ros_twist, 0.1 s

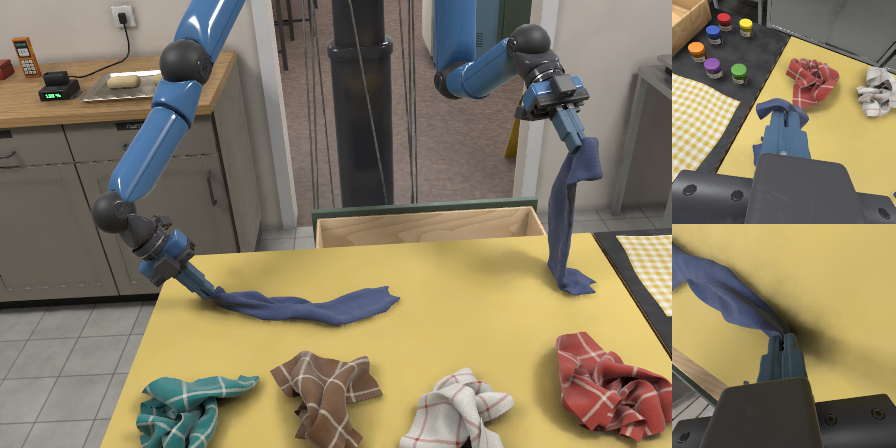R 591 -327 836, 0 57 -82, 26 -79 -55, 3. L 546 356 1075, 82 21 -54, 25 -97 -1, 3. Base. Camera 1493 -18 1547, -84 -4 -54, -1 100 -7

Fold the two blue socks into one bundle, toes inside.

right_twist: {linear: {x: 0.000, y: 0.000, z: 0.000}, angular: {x: 0.00, y: 0.00, z: 0.00}}
right_gripper: {position: 0.000}
left_twist: {linear: {x: -0.028, y: -0.083, z: -0.135}, angular: {x: 0.24, y: 0.12, z: -0.16}}
left_gripper: {position: 0.000}
cmd_vel: {linear: {x: 0.000, y: 0.000}, angular: {z: 0.00}}
